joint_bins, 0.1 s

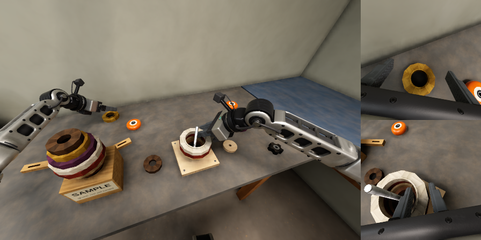R joints 36 54 -45 124 -118 60 3, 436 -121 100, 43 54 -72, 79 -62 0, 32. L joints 53 39 -41 59 -106 50 -27, 675 317 72, 66 -33 -68, -45 -89 0, 105. Torso joints 402. Base. Head -6 43. Camera 122 -9 460, 73 -8 -68, -11 -99 0

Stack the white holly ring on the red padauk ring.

128 128 128 128 128 128 128 74 128 128 128 128 128 128 128 244 128 128 128 128 128 128
